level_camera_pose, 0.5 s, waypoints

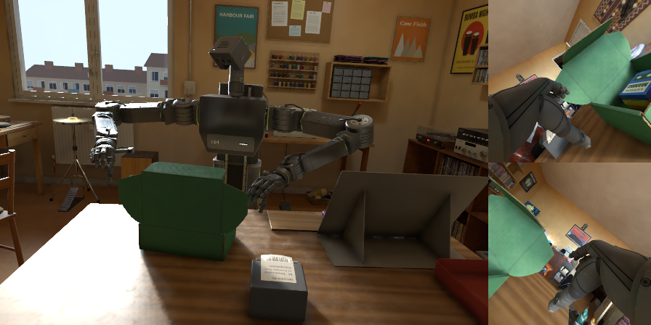R -379 292 923, 22 72 -66, 22 -70 -68, 81, tips 13 -10 103, 17 85 106, 4 89 105, -11 90 102, -24 88 86. L 52 356 907, -39 77 -50, 44 64 64, 81, tips 13 9 104, 18 -87 105, 3 -88 105, -11 -88 102, -23 -87 86. Base. Camera 494, 1 25 97, 100 -6 0
R405573481522572434522430432081t500500500i500500500m500500500r500500500l500500500 L513589477461577450544564564081t500500500i500500500m500500500r500500500l500500500 B500500500

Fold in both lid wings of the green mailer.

R407588472525568431523426436080i500505498m500501500r501500500l499499501 L520588455452567443543574551081t500502500i500498500m500498500r500498500l500499499
